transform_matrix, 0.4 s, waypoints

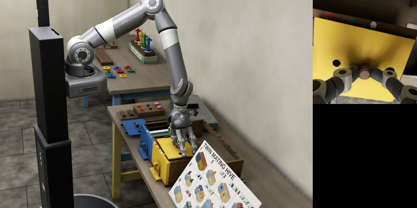R 395 -362 179, 0 -5 -100, -3 -100 5, 15, tips 0 -21 175, 30 100 175, 0 17 178, -30 106 172. Base. Camera -470 -1529 1083, 48 76 -44, 86 -50 6
matrix: 0.999 -0.035 -0.003 0.395 -0.035 -0.998 -0.051 -0.362 -0.001 0.051 -0.999 0.179; gripper: 0.015; thumb: 0.000 -0.021 0.175; index: 0.030 0.100 0.175; middle: 0.000 0.017 0.178; ring: -0.030 0.106 0.172
base: 0.000 0.000 0.000

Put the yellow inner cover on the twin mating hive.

matrix: 0.999 0.000 -0.045 0.395 -0.002 -0.999 -0.048 -0.357 -0.044 0.048 -0.998 0.177; gripper: 0.000; thumb: 0.000 0.002 0.166; index: 0.030 0.099 0.175; middle: 0.000 -0.018 0.160; ring: -0.030 0.108 0.171
